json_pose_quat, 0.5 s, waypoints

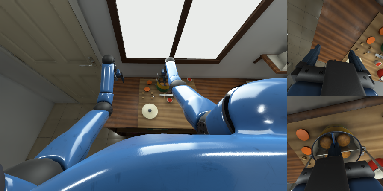R 650 -386 121, 0 0 -100, -26 -97 0, 2. L 634 74 246, 0 0 -100, 0 -100 0, 94. Base. Camera 95 -17 893, 48 -13 -87, -25 -97 0
{"right": {"position": [0.650, -0.386, 0.121], "rotation": [0.000, 0.991, -0.130, -0.001], "gripper": 0.002}, "left": {"position": [0.634, 0.074, 0.246], "rotation": [0.000, -1.000, 0.000, 0.000], "gripper": 0.094}, "base": [0.000, 0.000, 0.000]}

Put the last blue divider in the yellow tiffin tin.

{"right": {"position": [0.650, -0.386, 0.119], "gripper": 0.016}}
